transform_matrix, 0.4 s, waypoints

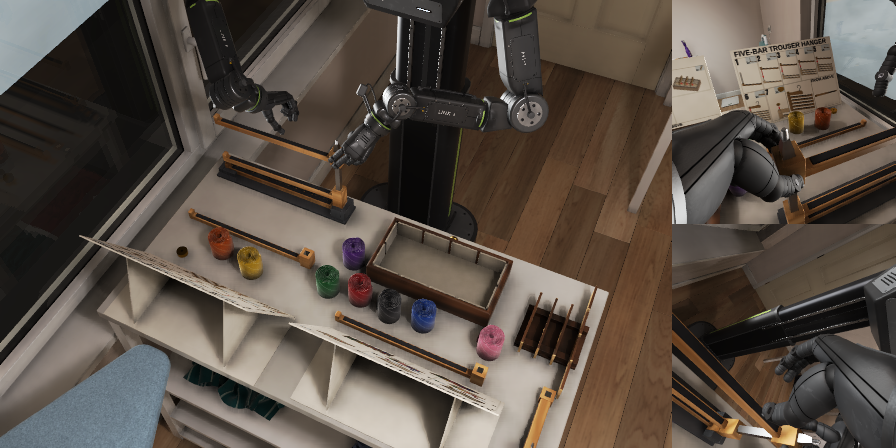R 406 -167 270, -2 41 -91, -100 5 5, 33, tips 13 16 105, 20 62 106, 5 62 105, -8 34 55, -18 33 50. L 406 -32 218, 1 -57 -82, -100 -1 -1, 23, tips 13 -21 104, 20 -57 105, 6 -56 105, -9 -36 47, -18 -35 43. Base. Camera 1419 540 1463, -53 -31 -79, -46 89 -4
right matrix: -0.061 -0.998 -0.023 0.406 -0.912 0.046 0.409 -0.167 -0.407 0.046 -0.912 0.270; gripper: 0.033; thumb: 0.013 0.016 0.105; index: 0.020 0.062 0.106; middle: 0.005 0.062 0.105; ring: -0.008 0.034 0.055; little: -0.018 0.033 0.050
left matrix: 0.002 -1.000 0.008 0.406 -0.819 -0.006 -0.573 -0.032 0.573 -0.005 -0.819 0.218; gripper: 0.023; thumb: 0.013 -0.021 0.104; index: 0.020 -0.057 0.105; middle: 0.006 -0.056 0.105; ring: -0.009 -0.036 0.047; little: -0.018 -0.035 0.043
base: 0.000 0.000 0.000

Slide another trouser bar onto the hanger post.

right matrix: -0.527 -0.848 0.057 0.443 -0.810 0.521 0.271 -0.165 -0.259 0.096 -0.961 0.275; thumb: 0.013 0.017 0.105; little: -0.017 0.033 0.049
left matrix: 0.002 -1.000 0.009 0.405 -0.819 -0.007 -0.573 -0.032 0.573 -0.006 -0.819 0.143; gripper: 0.009; thumb: 0.014 -0.038 0.100; index: 0.019 -0.049 0.103; middle: 0.005 -0.049 0.102
